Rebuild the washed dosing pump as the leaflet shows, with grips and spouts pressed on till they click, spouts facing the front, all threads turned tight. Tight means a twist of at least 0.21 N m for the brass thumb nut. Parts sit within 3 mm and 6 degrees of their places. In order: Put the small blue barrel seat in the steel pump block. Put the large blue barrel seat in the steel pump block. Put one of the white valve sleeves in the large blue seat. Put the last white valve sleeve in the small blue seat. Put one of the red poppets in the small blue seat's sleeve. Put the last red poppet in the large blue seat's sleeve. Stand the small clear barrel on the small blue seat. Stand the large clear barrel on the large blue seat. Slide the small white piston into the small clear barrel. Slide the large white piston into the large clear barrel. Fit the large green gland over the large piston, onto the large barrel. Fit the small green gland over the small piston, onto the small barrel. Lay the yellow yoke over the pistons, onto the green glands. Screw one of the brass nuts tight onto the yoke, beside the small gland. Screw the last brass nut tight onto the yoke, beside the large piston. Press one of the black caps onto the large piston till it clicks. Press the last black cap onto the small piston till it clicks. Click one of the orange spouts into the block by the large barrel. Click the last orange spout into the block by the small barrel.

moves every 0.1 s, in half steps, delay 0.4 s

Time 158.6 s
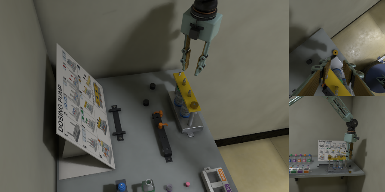C547 R554691462500600499588499453043e597535384

R501524503
hold
hold
R500498500502500501500
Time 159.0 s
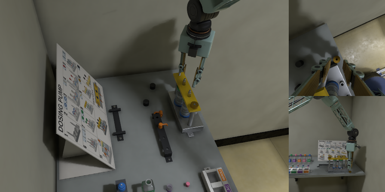C547 R554711466500600499595499469043e594546391

hold
R500502500
R498518499
R498532499
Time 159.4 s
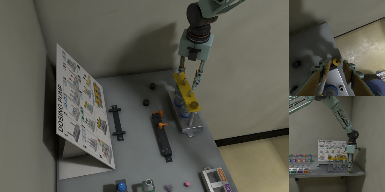C547 R554712466500600500596500471043e594546391

R500534500
R500524500
R500510500
hold
